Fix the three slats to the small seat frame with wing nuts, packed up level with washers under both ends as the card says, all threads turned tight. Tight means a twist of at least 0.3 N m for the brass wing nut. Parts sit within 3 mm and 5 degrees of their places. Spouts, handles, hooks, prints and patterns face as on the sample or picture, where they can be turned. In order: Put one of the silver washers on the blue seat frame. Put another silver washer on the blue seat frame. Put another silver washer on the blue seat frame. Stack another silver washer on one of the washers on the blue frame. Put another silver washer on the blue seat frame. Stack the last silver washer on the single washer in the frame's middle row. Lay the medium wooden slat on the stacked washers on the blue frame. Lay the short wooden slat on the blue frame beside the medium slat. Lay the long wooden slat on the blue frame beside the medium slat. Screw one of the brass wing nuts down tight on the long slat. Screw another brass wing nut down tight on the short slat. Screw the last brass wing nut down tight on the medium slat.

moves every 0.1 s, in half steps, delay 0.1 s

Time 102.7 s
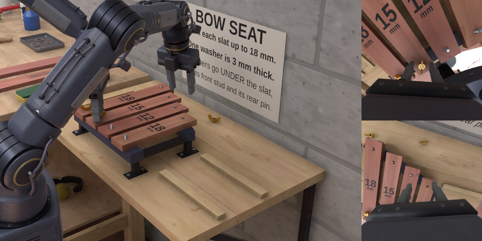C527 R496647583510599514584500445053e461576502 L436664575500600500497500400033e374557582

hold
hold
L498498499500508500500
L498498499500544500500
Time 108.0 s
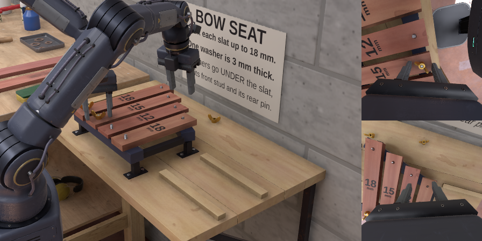C527 R496648583510599514584500445053e461576502 L436664576500600500409500458053e373560591

L499500497500384500500
L498500499500382500500
L498498499499380502500
L498498499499382502500
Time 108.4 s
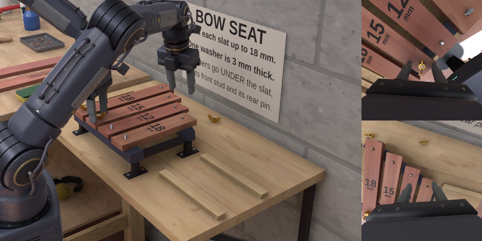C527 R496648583510599514584500445053e461576502 L436664575500600500475500403053e374558585

L498500499500380500500e507492467
L498500499500382500500
L498498499500384500500
L498498499500384500500
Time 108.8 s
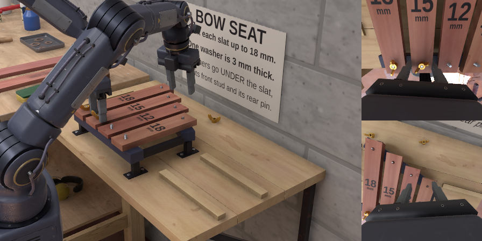C527 R496647583510599514584500445053e461576502 L436664575500600500560500420053e374557579

L498498499500382500500
L498500499500380500500
L498500499500384500500
L498500499500382500500
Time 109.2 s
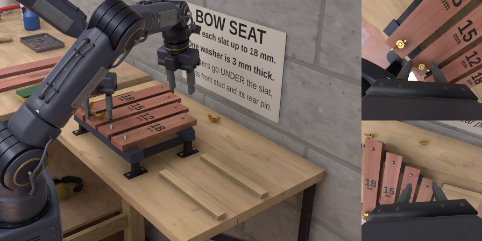C527 R496647583510599514584500445053e461576502 L436664575500600500600500497053e375555572

L498498499500382500500
L498498499500380500468
L498498499500380500500
L498498499500392500460
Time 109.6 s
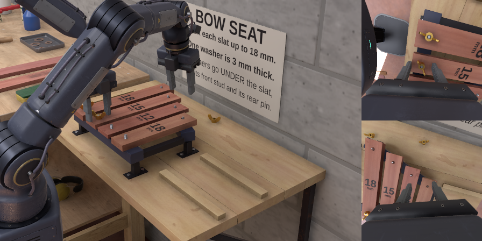C527 R496647583510599514584500445053e461576502 L436664575500600500564500577053e377555564

L498500499500432500460
L498500499500476500460
L498500499502498501461
hold
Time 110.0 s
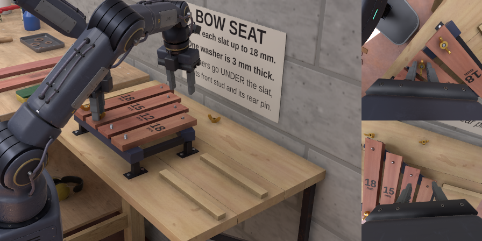C527 R496647583510599514584500445053e461576502 L436664575500600500528500596018e378555559

L498498499500500500500
L498498499500508500500
L498498499500548500500
L498498499500592500500
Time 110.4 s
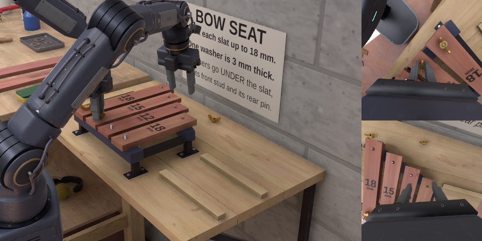C527 R496647583510599514584500445053e461576502 L436664575500600500535500594016e378555559

L498498499500612500500
L498498499500616500500
L498498499498616499500
L498498499498620499500
